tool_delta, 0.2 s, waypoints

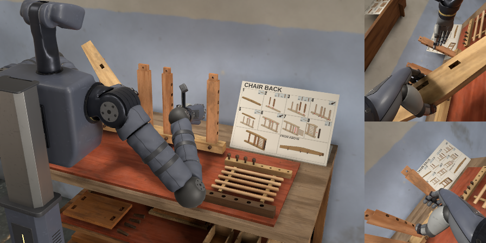R 14 731 1645, -34 26 90, 94 18 31, 57, tips 15 11 125, 21 83 126, 4 83 125, -13 84 122, -27 86 110. L -225 727 1636, 13 80 58, -85 39 -36, 67, tips 16 -5 124, 21 -87 125, 4 -87 126, -12 -87 121, -27 -86 109. Base. Camera 1000, 0 43 90, 100 1 0

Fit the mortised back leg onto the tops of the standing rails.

R523486496513511494501t500500500i501500500m500500500r500500500l500500500 L483475481511491513485t497458491i499522498m500510499r500504500l501504500 B500500500
